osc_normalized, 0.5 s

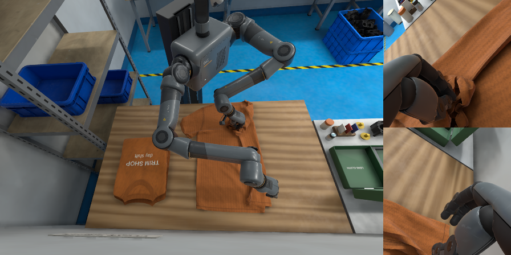R 649 -295 133, -7 -3 -100, 88 47 -8, 40, tips 17 19 124, 26 75 125, 6 75 124, -15 75 121. L 363 -77 39, -6 -4 -100, -79 -61 7, 0, tips 17 -52 118, 24 -56 124, 6 -59 125, -13 -52 121. Base. Camera 565 -568 957, -38 30 -87, 73 68 -8

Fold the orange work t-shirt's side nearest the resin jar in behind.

[0.000, 0.000, 0.000, 0.000, 0.000, 0.000, 0.17, 0.000, 0.000, 0.000, 0.000, 0.000, 0.000, 0.000, 0.000, 0.000, 0.000, 0.000, 0.000, -0.013, -0.027, -0.006, -0.002, 0.006, -0.018, 1.00, 0.000, 0.000, 0.000, 0.000, 0.000, 0.000, 0.000, 0.000, 0.000, 0.000, 0.000, 0.000, 0.000, 0.000, 0.000]
